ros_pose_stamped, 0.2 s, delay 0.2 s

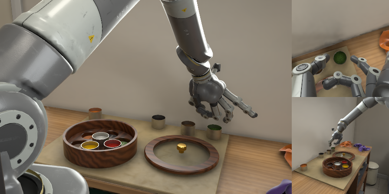R 765 -342 99, 43 -31 -85, -55 -84 3, 61, tips 0 -43 176, 30 126 155, 0 41 178, -30 -25 119. Base. Camera -248 -234 498, 94 12 -33, 14 -99 3
pose: {position: {x: 0.7646, y: -0.3423, z: 0.0993}, orientation: {x: 0.923, y: -0.269, z: 0.259, w: 0.094}}
gripper: {position: 0.0606}
thumb: {thumb_x: 0.0000, thumb_y: -0.0431, thumb_z: 0.1760}
index: {index_x: 0.0303, index_y: 0.1263, index_z: 0.1553}
middle: {middle_x: 0.0000, middle_y: 0.0408, middle_z: 0.1782}
ring: {ring_x: -0.0303, ring_y: -0.0253, ring_z: 0.1192}
base: {forward: 0.0000, left: 0.0000, turn_left: 0.000}

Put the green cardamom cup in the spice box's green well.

pose: {position: {x: 0.7656, y: -0.3436, z: 0.0940}, orientation: {x: 0.923, y: -0.269, z: 0.260, w: 0.095}}
gripper: {position: 0.0605}
thumb: {thumb_x: 0.0000, thumb_y: -0.0435, thumb_z: 0.1760}
index: {index_x: 0.0303, index_y: 0.1260, index_z: 0.1557}
middle: {middle_x: 0.0000, middle_y: 0.0405, middle_z: 0.1781}
base: {forward: -0.0002, left: 0.0000, turn_left: 0.000}
